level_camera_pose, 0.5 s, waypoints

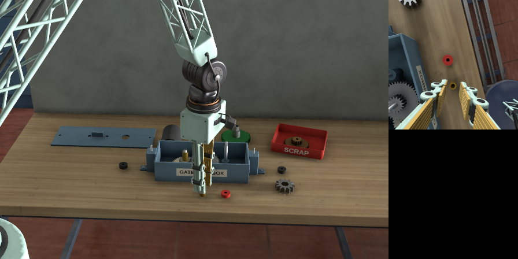R 29 835 1156, 0 100 0, -42 0 -91, 31. Base. Camera 884, 0 50 87, 100 -1 0
R507709539500600500458500409031 B500500500

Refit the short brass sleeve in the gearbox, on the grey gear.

R507714539
